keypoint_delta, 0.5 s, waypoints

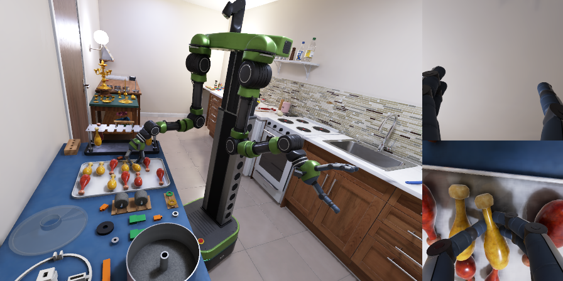R -368 625 979, -8 98 -19, 83 18 53, 10, tips 0 -16 144, 12 7 146, -12 15 146. L 465 311 490, 47 -8 -88, 4 100 -7, 126, tips 0 75 145, 12 -74 147, -12 -74 147. Base. Camera 652, 6 39 92, 99 -15 0

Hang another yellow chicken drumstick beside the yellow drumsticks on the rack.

R496464501509503506493499495t500519491i500484492m500484494 L500500500500500501500500499 B500500500
